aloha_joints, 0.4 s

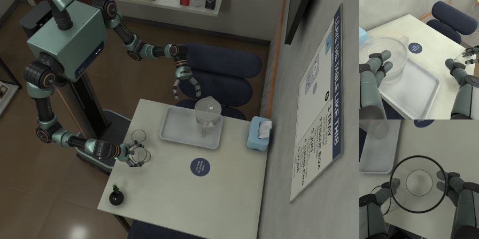R joints -4 21 109 48 -70 78, 507 -215 118, 48 48 -73, 39 -87 -31, 68, tips 0 -44 145, 12 40 146, -12 41 147. L joints 15 11 108 52 -75 64, 597 132 275, 57 -66 -49, -67 -72 18, 99, tips 0 58 146, 12 -58 147, -12 -58 147. Torso joints 742. Base. Camera 1014 -689 1580, -25 44 -86, 88 47 -1
[0.261, 0.195, 1.888, 0.913, -1.314, 1.115, 0.79, 0.000, 0.058, 0.146, 0.012, -0.058, 0.147, -0.012, -0.058, 0.147, -0.067, 0.372, 1.904, 0.846, -1.213, 1.354, 0.54, 0.000, -0.044, 0.145, 0.012, 0.040, 0.146, -0.012, 0.041, 0.147, 0.742, 0.000, 0.000, 0.000]

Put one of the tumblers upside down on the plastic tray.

[0.172, 0.208, 1.794, 1.395, -1.189, 0.604, 0.64, 0.000, 0.044, 0.146, 0.012, -0.044, 0.147, -0.012, -0.044, 0.147, 0.051, 0.272, 1.660, 1.332, -1.162, 1.234, 0.42, 0.000, -0.007, 0.136, 0.012, 0.009, 0.139, -0.012, 0.011, 0.140, 0.742, 0.000, 0.000, 0.000]
